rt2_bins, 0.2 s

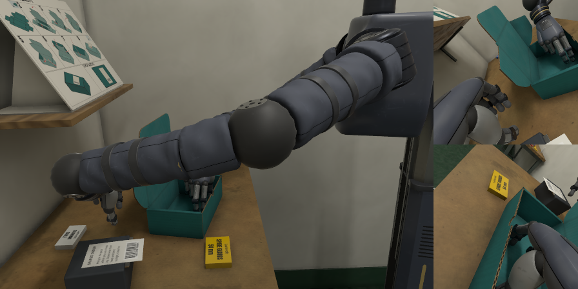R 478 99 16, 0 2 -100, -4 100 2, 84, tips 16 -4 124, 24 95 126, 6 94 125, -10 41 66, -21 39 60. L 594 368 124, 11 -27 -96, -37 88 -29, 31, tips 15 -24 125, 21 -70 126, 4 -70 125, -12 -71 122, -28 -72 109. Base. Camera 174 928 487, 29 -91 -31, -96 -29 -4

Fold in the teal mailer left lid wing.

0 128 128 124 128 128 128 69 128 129 128 128 128 128 128 128 128 128 128 128 128 128 128 128 128 128 128 128 128 170 128 128 128 128 128 128 128 128 128 128 128 128 128 128 128 128 128 128
